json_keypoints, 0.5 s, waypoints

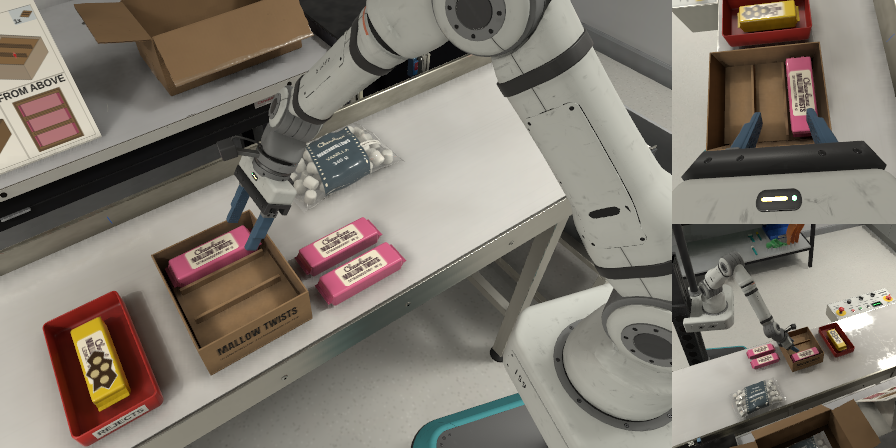R 509 -396 131, 55 16 -82, 27 -96 0, 64. Base. Camera 485 198 784, -15 -64 -75, -96 28 -5
{"arm": {"points": [443.4, -414.7, 229.2, 498.0, -355.9, 130.8, 520.8, -436.4, 130.8]}, "base": [0.0, 0.0, 0.000]}

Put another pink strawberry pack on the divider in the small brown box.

{"arm": {"points": [253.5, -355.6, 208.2, 307.8, -294.6, 110.2, 331.3, -377.9, 109.6]}, "base": [0.0, 0.0, 0.001]}
